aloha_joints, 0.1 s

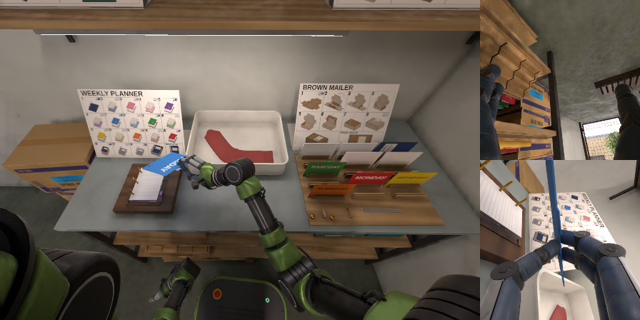R joints -37 13 105 36 -81 -13, 495 254 957, 39 92 -5, 37 -11 92, 0, tips 0 -7 144, 12 5 146, -12 5 146. L joints 2 -22 69 -42 -88 -1, 159 365 460, 9 49 -87, -89 44 16, 126, tips 0 75 145, 12 -74 147, -12 -74 147. Torso joints 524. Base. Head 6 53. Camera 106 8 1522, 60 6 -80, 10 -100 0
[0.028, -0.377, 1.198, -0.736, -1.540, -0.022, 1.00, 0.000, 0.075, 0.145, 0.012, -0.074, 0.147, -0.012, -0.074, 0.147, -0.638, 0.218, 1.836, 0.631, -1.410, -0.226, 0.00, 0.000, -0.007, 0.144, 0.012, 0.005, 0.146, -0.012, 0.005, 0.146, 0.524, 0.000, 0.000, 0.000, 0.099, 0.919]

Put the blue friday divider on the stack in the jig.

[0.029, -0.377, 1.198, -0.736, -1.540, -0.023, 1.00, 0.000, 0.075, 0.145, 0.012, -0.074, 0.147, -0.012, -0.074, 0.147, -0.704, 0.364, 1.596, 0.608, -1.369, -0.516, 0.00, 0.000, 0.013, 0.133, 0.012, -0.011, 0.137, -0.012, -0.013, 0.137, 0.524, 0.000, 0.000, 0.000, 0.097, 0.919]
